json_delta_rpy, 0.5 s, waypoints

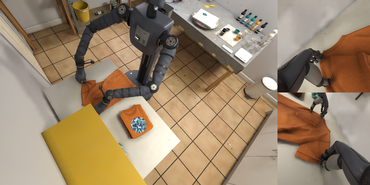R 596 -196 17, 4 4 -100, 72 69 5, 0, tips 16 39 125, 22 51 126, 4 48 126, -12 47 121, -27 50 110. L 686 99 19, 2 0 -100, -99 16 -2, 70, tips 15 -4 124, 21 -89 126, 4 -89 126, -13 -90 122, -27 -90 109. Base. Camera 812 458 1040, -42 -21 -89, -65 75 13

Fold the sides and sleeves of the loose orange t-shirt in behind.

{"right": {"position": {"x": 10.1, "y": -13.4, "z": 2.7}, "rotation": {"roll": 0.0, "pitch": 0.0, "yaw": 3.8}, "thumb": {"thumb_x": 4.5, "thumb_y": 40.3, "thumb_z": -22.7}, "index": {"index_x": -3.7, "index_y": -22.8, "index_z": -11.0}, "middle": {"middle_x": 0.8, "middle_y": -11.8, "middle_z": -6.7}, "ring": {"ring_x": 0.0, "ring_y": -0.1, "ring_z": 0.0}, "little": {"little_x": 0.1, "little_y": 0.0, "little_z": 0.0}}, "left": {"position": {"x": 0.6, "y": -0.3, "z": -0.3}, "rotation": {"roll": 0.1, "pitch": 0.0, "yaw": -0.2}, "grip": 0.74, "thumb": {"thumb_x": -1.0, "thumb_y": 0.1, "thumb_z": 0.0}, "index": {"index_x": -0.1, "index_y": 0.1, "index_z": 0.0}, "middle": {"middle_x": 0.0, "middle_y": -0.8, "middle_z": -0.8}, "ring": {"ring_x": 0.0, "ring_y": -0.2, "ring_z": 0.0}, "little": {"little_x": -0.4, "little_y": -1.4, "little_z": -0.4}}, "base": {"forward": 0.0, "left": 0.0, "turn_left": -0.1}}
